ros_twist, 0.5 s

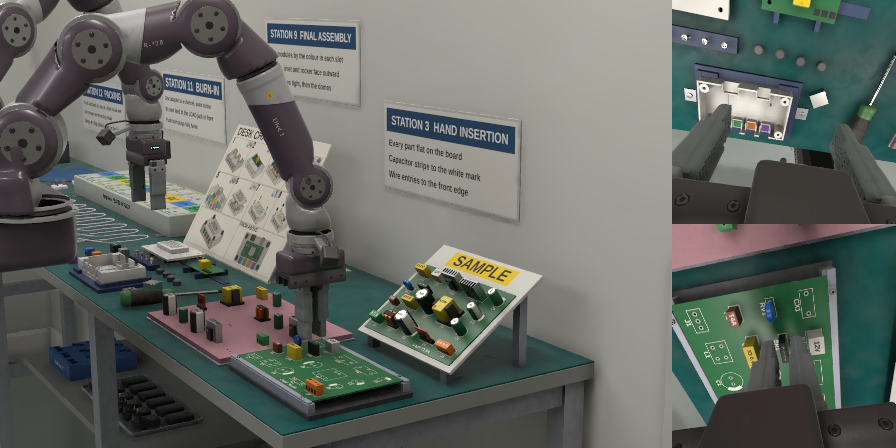R 434 -336 51, 0 -1 -100, 100 0 0, 14. L 418 290 155, 0 0 -100, 0 -100 0, 94. Base. Camera -356 -1762 555, 49 84 -21, 86 -51 -1

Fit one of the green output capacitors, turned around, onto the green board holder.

right_twist: {linear: {x: 0.040, y: 0.214, z: 0.030}, angular: {x: 0.00, y: 0.00, z: 0.00}}
right_gripper: {position: 0.026}
left_twist: {linear: {x: 0.000, y: 0.001, z: 0.000}, angular: {x: 0.00, y: 0.00, z: 0.00}}
left_gripper: {position: 0.094}
cmd_vel: {linear: {x: 0.000, y: 0.000}, angular: {z: 0.000}}
